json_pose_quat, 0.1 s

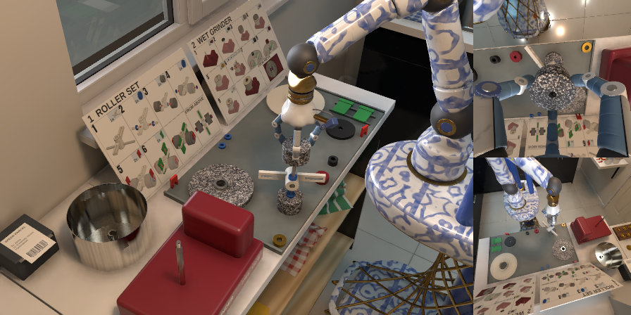R 369 254 1087, -3 1 -100, 58 82 -1, 63, tips 0 -39 143, 35 20 143, -34 20 142. Base. Camera -33 1182 1961, 39 -63 -67, -84 -54 1
{"arm": {"position": [0.369, 0.254, 1.087], "rotation": [0.017, -0.303, -0.953, 0.002], "gripper": 0.063, "thumb": [0.000, -0.039, 0.143], "index": [0.035, 0.020, 0.143], "middle": [-0.034, 0.020, 0.142]}, "base": [0.000, 0.000, 0.000]}

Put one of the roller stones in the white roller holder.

{"arm": {"position": [0.369, 0.254, 1.084], "gripper": 0.048, "thumb": [0.000, -0.012, 0.132], "index": [0.001, 0.000, 0.125], "middle": [-0.001, 0.002, 0.126]}}
